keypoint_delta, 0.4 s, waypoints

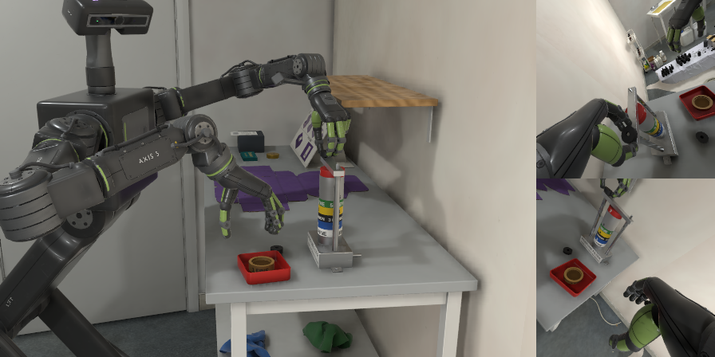R -37 387 1042, 1 100 0, 92 -1 39, 71, tips 15 4 124, 21 90 126, 4 90 125, -12 90 122, -27 90 109. L 142 307 1373, 2 100 -3, -47 4 88, 29, tips 17 -25 124, 24 -69 126, 5 -68 125, -9 -42 56, -22 -42 51. Base. Camera 558, 0 27 96, 100 0 0

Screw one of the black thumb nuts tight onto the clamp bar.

R499500500505499502497499499t500500500i500500500m500500500r500500500l500502500 L497499496473501484536501528t499505500i500495500m501494500r500502506l500502505 B500500500
